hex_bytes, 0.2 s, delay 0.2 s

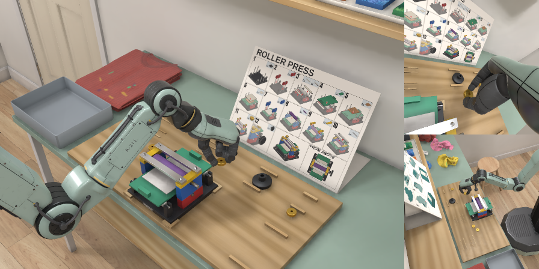R 15 807 904, 5 100 1, 99 -5 16, 8, tips 20 37 149, 21 74 150, 8 54 76, -13 51 68. Base. Camera 965, -3 62 78, 100 4 0

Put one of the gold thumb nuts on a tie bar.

7FE70D82D80F7E687EFFF800800800800800800800800800800800800800800800
